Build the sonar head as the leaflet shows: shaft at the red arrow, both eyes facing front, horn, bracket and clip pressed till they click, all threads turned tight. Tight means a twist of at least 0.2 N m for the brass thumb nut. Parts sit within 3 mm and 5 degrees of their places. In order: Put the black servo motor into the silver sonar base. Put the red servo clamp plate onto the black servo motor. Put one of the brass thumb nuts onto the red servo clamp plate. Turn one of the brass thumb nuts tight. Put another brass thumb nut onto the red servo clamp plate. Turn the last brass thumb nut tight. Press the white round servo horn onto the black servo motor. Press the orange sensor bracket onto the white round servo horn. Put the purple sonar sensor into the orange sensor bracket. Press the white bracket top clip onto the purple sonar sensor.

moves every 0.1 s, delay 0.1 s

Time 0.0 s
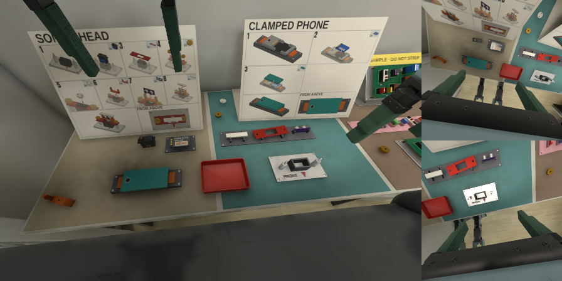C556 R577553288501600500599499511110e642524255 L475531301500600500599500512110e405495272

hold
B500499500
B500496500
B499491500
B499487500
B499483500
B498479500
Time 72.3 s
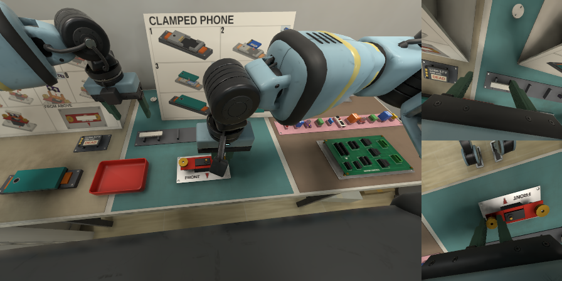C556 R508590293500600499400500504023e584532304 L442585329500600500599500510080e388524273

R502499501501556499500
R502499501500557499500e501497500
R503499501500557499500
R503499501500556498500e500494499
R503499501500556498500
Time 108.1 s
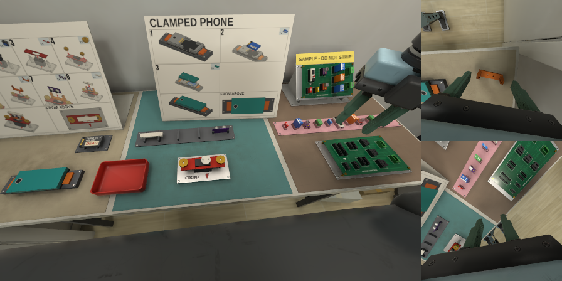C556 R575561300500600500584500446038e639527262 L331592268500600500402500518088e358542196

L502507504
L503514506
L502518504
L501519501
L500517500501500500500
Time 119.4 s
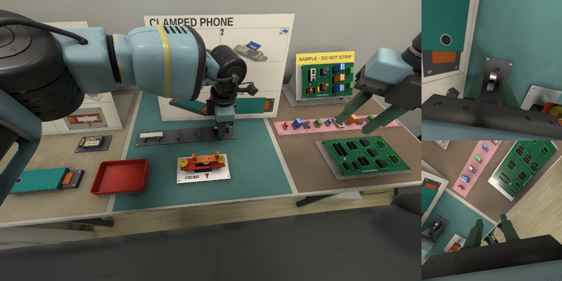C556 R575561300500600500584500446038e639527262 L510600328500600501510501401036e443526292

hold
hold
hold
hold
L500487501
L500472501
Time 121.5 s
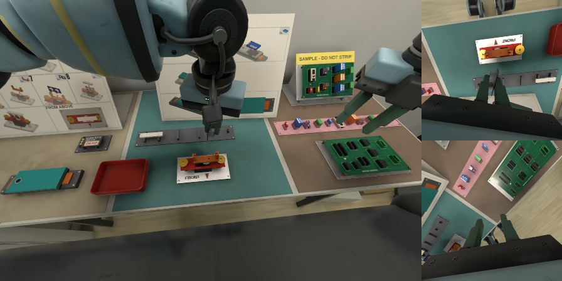C556 R575560300500600500584500446038e639527262 L503573305500600501406500533013e427516289

L494500479500552500500
L493500480500552500500
L493501481500549500500
L495506485500539500500e493506500
L497510490500526500500e497504500
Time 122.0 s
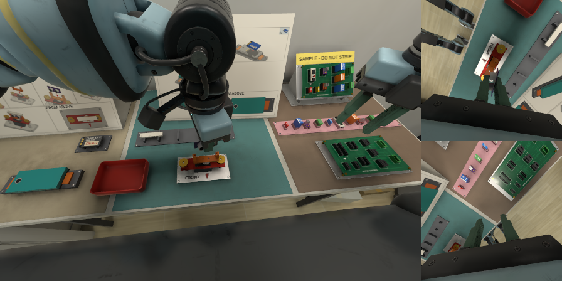C556 R575560300500600500584500446038e639527262 L499573294500600501472499596013e422521289

L499508495499513500500e500505501
L500503498
hold
L500501500
L500501500
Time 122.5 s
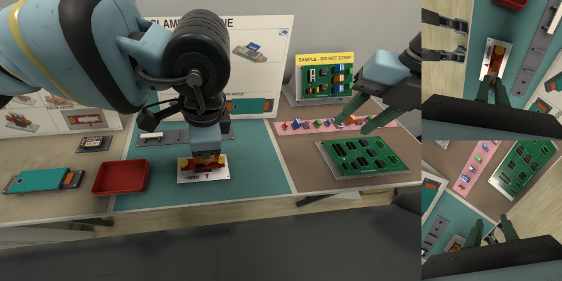C556 R575561300500600500584500446038e639527262 L499577292500600500489500599013e421523289

L500505500500500501500
L500511500
L501512501
L500509500
L500505500
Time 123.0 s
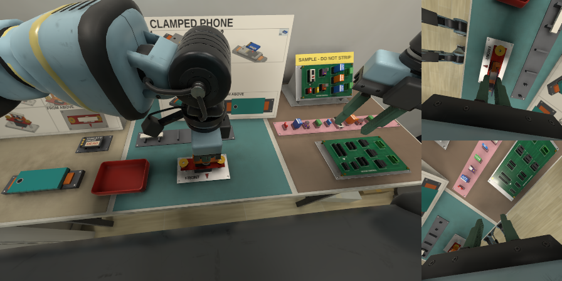C556 R575561300500600500584500446038e639527262 L499581292499600500489500599013e421525290

hold
hold
hold
L500506500
L500512500
L500512501
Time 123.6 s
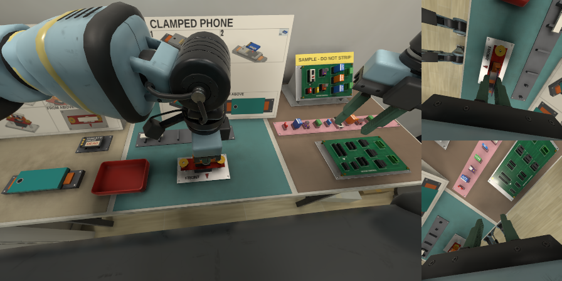C556 R575561300500600500584500446038e639527262 L499583292499600500489500599013e421527290

L500508501500500500515
hold
hold
L500500500
hold
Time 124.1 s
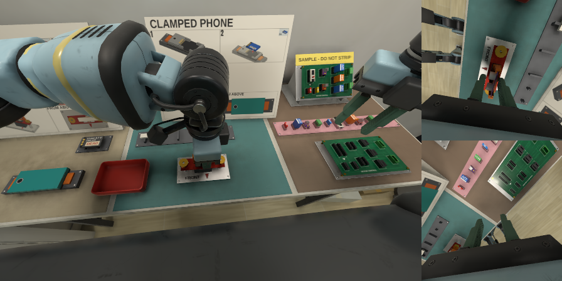C556 R575561300500600500584500446038e639527262 L499586292499600500489500599028e422529290

hold
L498487501500499500500
L494474504500495500515
L479474513500480500500
L463482523500464500530
L453492530500453500500e460492484
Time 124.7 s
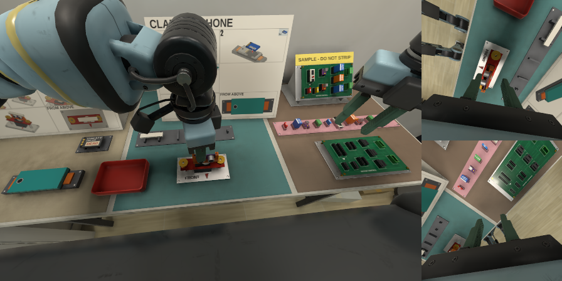C556 R575561300500600500584500446038e639527262 L493577296499600500468500595050e417525289

L449499532500449500519e461494482
L449502533500449500500
L449502533501449500517
L450507532500451501500
L455512529500455501504
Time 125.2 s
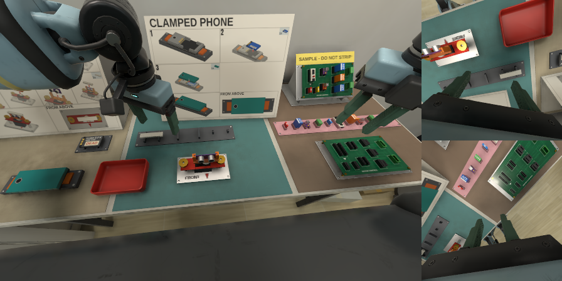C556 R575561300500600500584500446038e639527262 L465576314501600500404501528091e397523279

L470524519500469501500
L485534510501484500500
L494535504501494500500e497513500
L498529501
L501516500
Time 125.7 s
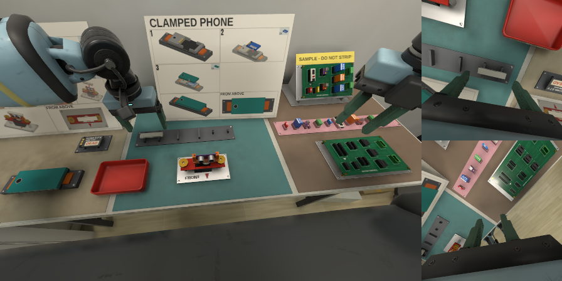C556 R575561300500600500584500446038e639527262 L453591321500600500401500488094e390529276

hold
hold
L500500500
L500502500
L500507499
L499513497500501501500
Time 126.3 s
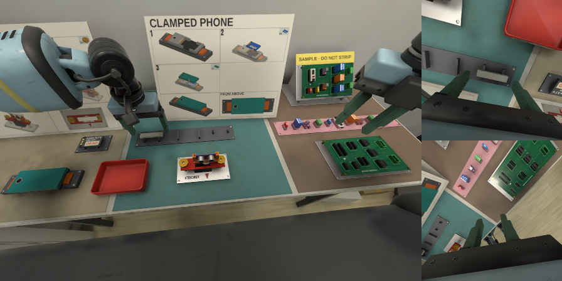C556 R575561300500600500584500446038e639527262 L454594321500600500401500489094e390531276

L499514498
L500510499
L500505500
L500502500
hold
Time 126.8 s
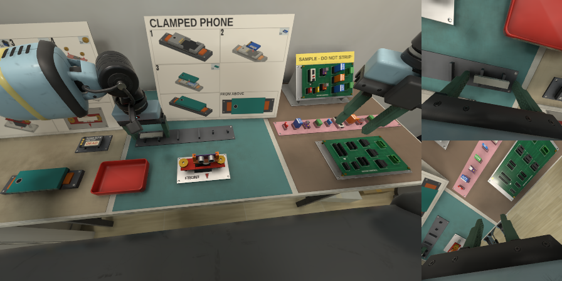C556 R575561300500600500584500446038e639527262 L453600320500600500401500490094e390534276

L500500500500500500460
L500500500500500500460
L500500500500500500460
L500500500500500500460
L500500500500500500490
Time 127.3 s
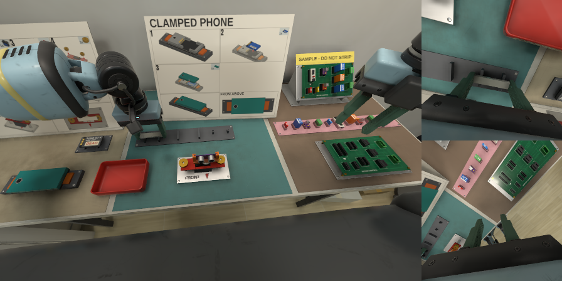C556 R575561300500600500584500446038e639527262 L453600320500600500401500490072e390534276

L500500500500500500490
L500500500500500500490
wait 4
L500487500
L500473500
L501459499
L504454497
L518459490e509476502
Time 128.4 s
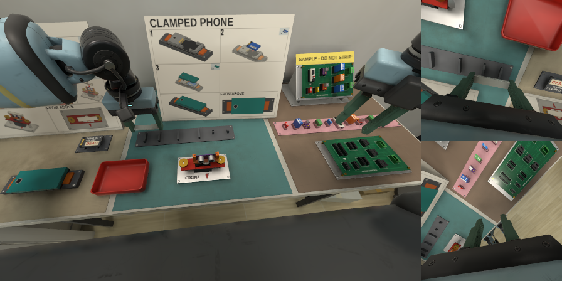C556 R575561300500600500584500446038e639527262 L454586320500600501401500490072e390529275

L534471481499500500500
L545484474
L551495470
L553500469
L553500469
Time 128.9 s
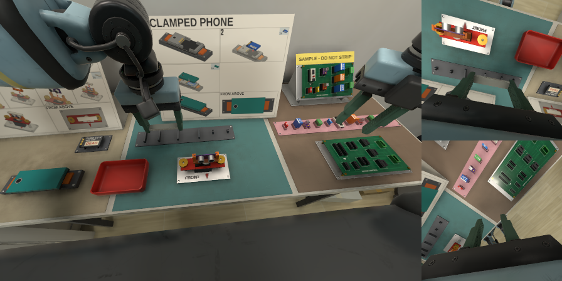C556 R575561300500600500584500446038e639527262 L475576308499600500401499490072e400520280

L550500470500499500500
L545501473e538491511
L532506481
L518510490
L507508496
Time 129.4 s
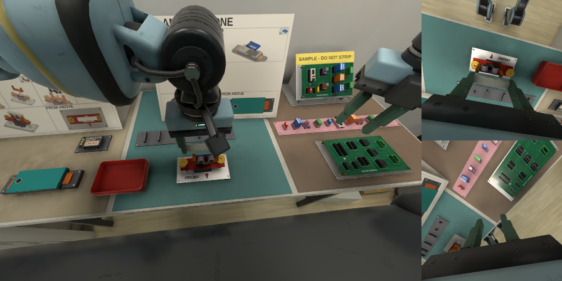C556 R575561300500600500584500446038e639527262 L498577294499600500401499489072e420517288

L502503499
hold
hold
L500504501500502501500
L501508502500503501500
L501508502
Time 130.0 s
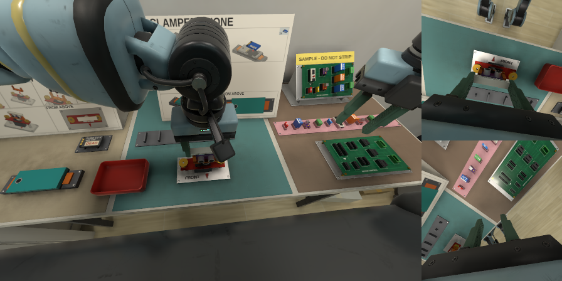C556 R575561300500600500584500446038e639527262 L499579294499600500401499490072e422518288

L500506500
L500504498
L500502497
L498501497500500499500
L497501499
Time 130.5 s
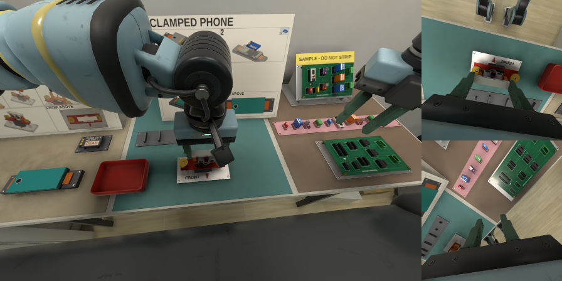C556 R575561300500600500584500446038e639527262 L499582293499600500400499491072e422520289

L498501500500497499500
L499501501500496500500
L500502501
L501502501500500501500
L500504501500501500500
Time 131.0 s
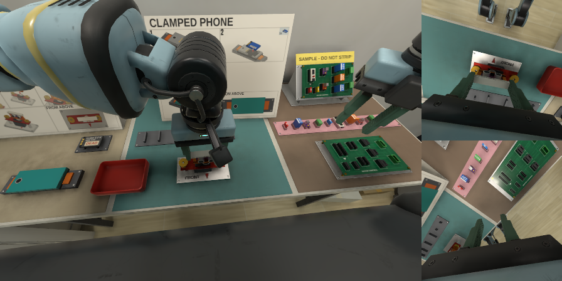C556 R575561300500600500584500446038e639527262 L499582293501600500401501488072e421520289

L500505501
L500508501500500500500
L500510501
L500510501
L500509501
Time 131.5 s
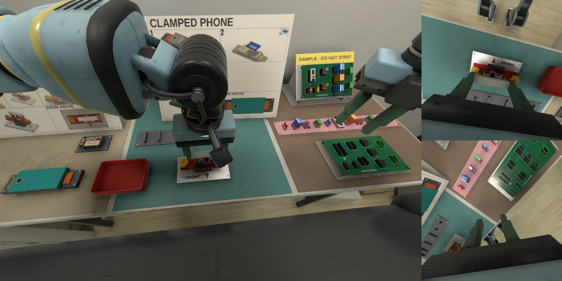C556 R575561300500600500584500446038e639527262 L499583294500600500401500489072e421521289

L500506501
L500503501
L500500501
L500497501
L500496501
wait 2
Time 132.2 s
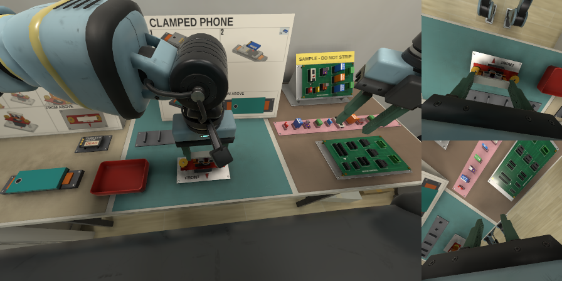C556 R575560300500600500584500446038e639527262 L499583293500600499401500489072e421520289

L500496501501500500514
hold
hold
hold
L500495500
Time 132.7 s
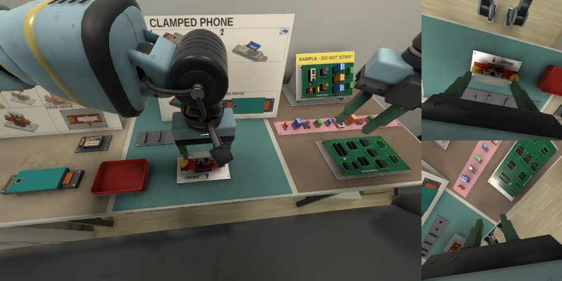C556 R575561300500600500584500446038e639527262 L499582294500600500401500489086e421520289

L500484499
L500473502
L499466507
L499466510
L499473511
